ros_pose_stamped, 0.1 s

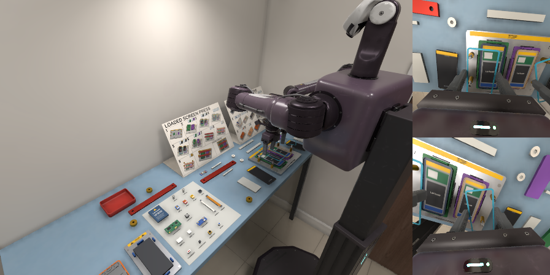R 449 -219 90, 0 0 -100, 62 -78 0, 60. L 410 -57 91, 0 0 -100, 21 -98 0, 68. Base. Camera -257 764 774, 73 -46 -51, -54 -84 -1
right_pose: {position: {x: 0.4485, y: -0.2189, z: 0.0896}, orientation: {x: -0.944, y: -0.330, z: 0.000, w: 0.001}}
right_gripper: {position: 0.0597}
left_pose: {position: {x: 0.4099, y: -0.0572, z: 0.0911}, orientation: {x: -0.994, y: -0.106, z: -0.001, w: 0.002}}
left_gripper: {position: 0.0677}
base: {forward: 0.0000, left: 0.0000, turn_left: 0.000}

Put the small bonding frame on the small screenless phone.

right_pose: {position: {x: 0.4481, y: -0.2182, z: 0.0901}, orientation: {x: -0.944, y: -0.330, z: 0.000, w: 0.001}}
right_gripper: {position: 0.0564}
left_pose: {position: {x: 0.4095, y: -0.0568, z: 0.0913}, orientation: {x: -0.994, y: -0.106, z: -0.001, w: 0.001}}
left_gripper: {position: 0.0645}
base: {forward: 0.0047, left: -0.0179, turn_left: 0.011}
